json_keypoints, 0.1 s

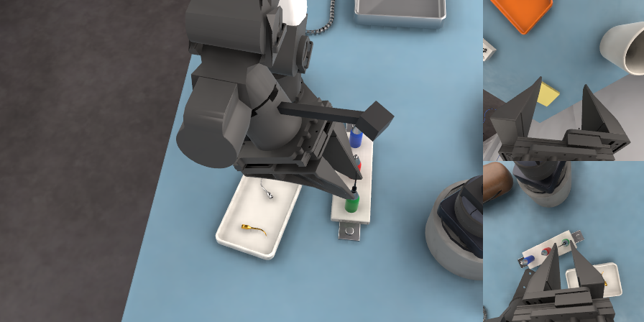R 91 -108 906, -29 41 -87, 82 57 -1, 24. L 397 296 959, -3 2 -100, 0 100 2, 75. Camera 334 140 1470, -24 -50 -83, -85 52 -7
{"right": {"points": [125.9, -157.0, 1009.7, 73.2, -120.5, 905.9, 109.3, -95.4, 905.7]}, "left": {"points": [401.1, 293.1, 1078.8, 397.4, 343.1, 959.9, 397.5, 248.1, 957.9]}}

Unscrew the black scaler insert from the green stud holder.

{"right": {"points": [125.9, -157.0, 1009.7, 76.7, -118.0, 905.9, 105.8, -97.9, 905.7]}}
